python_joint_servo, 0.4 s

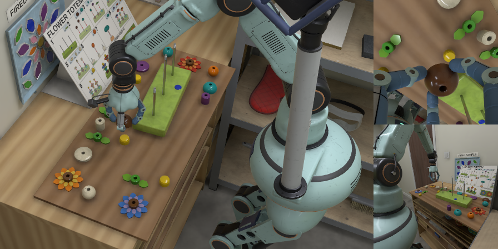R joints -30 26 103 -6 45 101, 414 243 148, 0 -1 -100, 39 -92 1, 42, tips 0 -22 143, 31 12 146, -29 11 145. Torso joints 279. Base. Camera -184 1171 1378, 26 -62 -74, -88 -47 8
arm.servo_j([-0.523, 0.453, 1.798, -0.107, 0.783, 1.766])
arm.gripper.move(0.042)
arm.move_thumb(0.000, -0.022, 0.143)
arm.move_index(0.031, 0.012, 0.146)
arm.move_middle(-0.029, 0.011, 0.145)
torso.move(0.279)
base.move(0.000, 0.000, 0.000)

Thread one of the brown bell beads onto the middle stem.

arm.servo_j([-0.349, 0.269, 1.836, -0.083, 0.943, 2.329])
arm.gripper.move(0.027)
arm.move_thumb(0.000, -0.021, 0.143)
arm.move_index(0.014, 0.008, 0.141)
arm.move_middle(-0.012, 0.008, 0.140)
